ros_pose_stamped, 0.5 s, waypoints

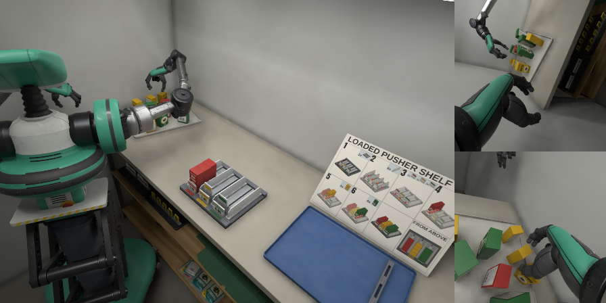R 558 -427 163, 12 10 -99, 43 89 14, 51, tips 15 14 124, 24 80 125, 6 80 125, -10 40 66, -21 39 59. L 464 -10 163, 40 0 -92, 0 100 0, 51, tips 15 -14 125, 24 -79 126, 6 -80 126, -10 -40 66, -22 -39 59. Base. Camera -832 -280 772, 74 -31 -60, -35 -93 6
right_pose: {position: {x: 0.5583, y: -0.4273, z: 0.1627}, orientation: {x: 0.224, y: 0.971, z: 0.061, w: 0.048}}
right_gripper: {position: 0.0512}
right_thumb: {thumb_x: 0.0149, thumb_y: 0.0136, thumb_z: 0.1243}
right_index: {index_x: 0.0240, index_y: 0.0797, index_z: 0.1254}
right_middle: {middle_x: 0.0063, middle_y: 0.0800, middle_z: 0.1255}
right_ring: {ring_x: -0.0096, ring_y: 0.0402, ring_z: 0.0660}
right_little: {little_x: -0.0211, little_y: 0.0391, little_z: 0.0595}
left_pose: {position: {x: 0.4640, y: -0.0099, z: 0.1631}, orientation: {x: -0.002, y: 0.979, z: -0.001, w: 0.204}}
left_gripper: {position: 0.0505}
left_thumb: {thumb_x: 0.0150, thumb_y: -0.0139, thumb_z: 0.1245}
left_index: {index_x: 0.0240, index_y: -0.0791, index_z: 0.1255}
left_middle: {middle_x: 0.0061, middle_y: -0.0798, middle_z: 0.1258}
left_ring: {ring_x: -0.0101, ring_y: -0.0404, ring_z: 0.0657}
left_little: {little_x: -0.0216, little_y: -0.0389, little_z: 0.0594}
base: {forward: 0.0000, left: 0.0000, turn_left: 0.000}

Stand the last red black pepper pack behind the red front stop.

right_pose: {position: {x: 0.5520, y: -0.4316, z: 0.1612}, orientation: {x: 0.199, y: 0.979, z: 0.037, w: 0.034}}
right_gripper: {position: 0.0576}
right_thumb: {thumb_x: 0.0149, thumb_y: 0.0106, thumb_z: 0.1243}
right_index: {index_x: 0.0240, index_y: 0.0837, index_z: 0.1254}
right_middle: {middle_x: 0.0063, middle_y: 0.0830, middle_z: 0.1255}
right_ring: {ring_x: -0.0096, ring_y: 0.0403, ring_z: 0.0661}
right_little: {little_x: -0.0209, little_y: 0.0390, little_z: 0.0592}
left_pose: {position: {x: 0.4642, y: -0.0097, z: 0.1630}, orientation: {x: -0.002, y: 0.979, z: -0.001, w: 0.203}}
left_gripper: {position: 0.0504}
left_thumb: {thumb_x: 0.0153, thumb_y: -0.0137, thumb_z: 0.1245}
left_index: {index_x: 0.0241, index_y: -0.0789, index_z: 0.1255}
left_middle: {middle_x: 0.0061, middle_y: -0.0806, middle_z: 0.1258}
left_ring: {ring_x: -0.0101, ring_y: -0.0404, ring_z: 0.0651}
left_little: {little_x: -0.0214, little_y: -0.0388, little_z: 0.0594}
